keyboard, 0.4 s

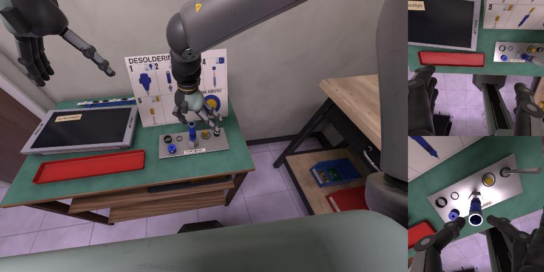R -44 425 369, 0 100 0, 98 0 -20, 35, tips 0 -27 144, 23 103 129, 0 26 146, -23 99 133. L -305 209 338, 0 100 0, 99 0 12, 126, tips 0 76 145, 23 -74 147, 0 -74 147, -23 -74 147. Camera 580, 0 81 59, 100 0 0

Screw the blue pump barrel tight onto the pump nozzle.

R> q47
